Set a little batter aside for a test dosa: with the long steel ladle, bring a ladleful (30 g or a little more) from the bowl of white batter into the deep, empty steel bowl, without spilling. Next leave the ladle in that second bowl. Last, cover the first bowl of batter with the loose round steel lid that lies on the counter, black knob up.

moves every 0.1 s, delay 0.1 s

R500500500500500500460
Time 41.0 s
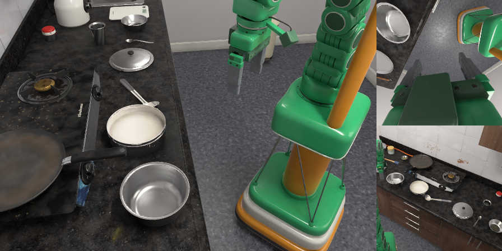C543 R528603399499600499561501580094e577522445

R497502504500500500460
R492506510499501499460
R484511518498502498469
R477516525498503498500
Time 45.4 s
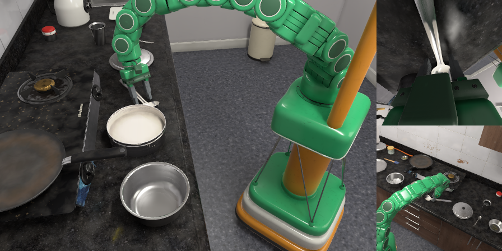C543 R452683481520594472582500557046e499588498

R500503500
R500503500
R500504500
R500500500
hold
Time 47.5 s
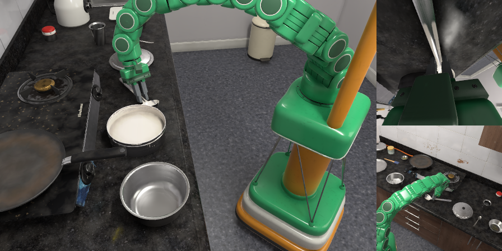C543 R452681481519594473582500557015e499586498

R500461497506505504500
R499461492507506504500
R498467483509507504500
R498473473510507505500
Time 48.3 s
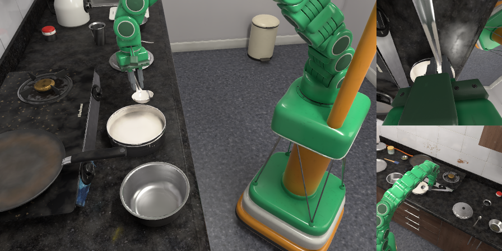C543 R451657467503600494591499541015e510563481

R499498488
R500499496501501501500
hold
R500499500
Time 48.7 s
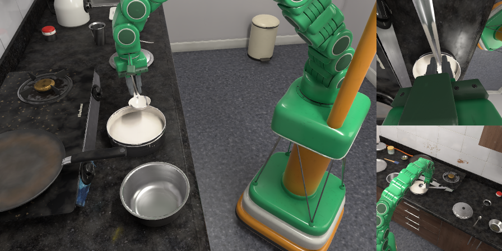C543 R451656460500600500593500536015e511562473

hold
hold
R500500496503502501500
R499501490506503502500
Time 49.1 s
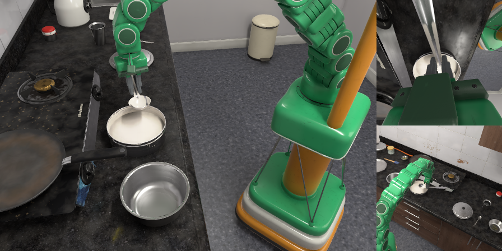C543 R450656460500600501593500536015e511562473

R499502484510504503500
R499504480512506504500
R500506479514506505500
R500509481516505505500
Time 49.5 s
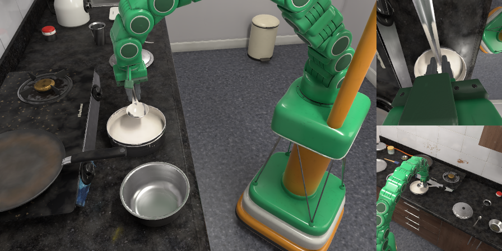C543 R450657453495598517596500528015e512563461

R501512484515503504500
R502513488513501504500
R502514492509501503500
R502515494505500501500
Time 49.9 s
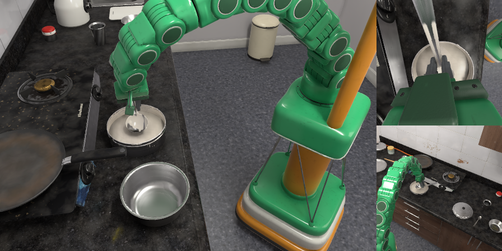C543 R451663446490592538597500524015e514570442

R502515494
R501513495
R501511495498500500500
R501509495496500500500
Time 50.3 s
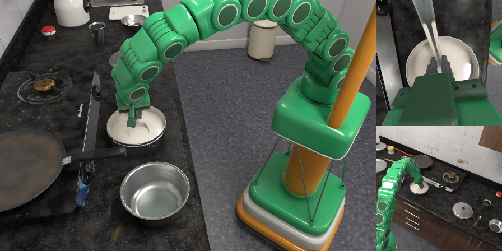C543 R451669444490591540597500524015e513575437

R502506495495500499500
R502504495494500498500
R502503495494500498500
R502503495494500498500
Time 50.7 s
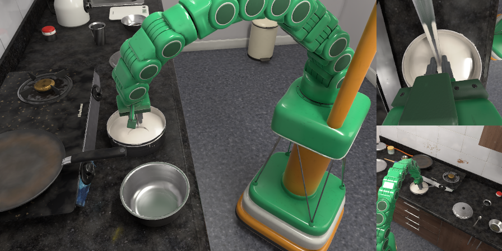C543 R452672441492594532597500524015e512575440

R502501496494500499500
R501499496495500499500
R501495498497500499500
R500492500498500499500
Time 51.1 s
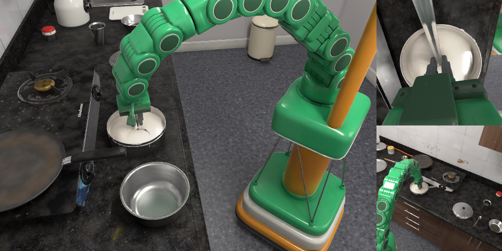C543 R452672440494597525597500524015e512574443

R500490501
R500489501
R500487502
R499485503
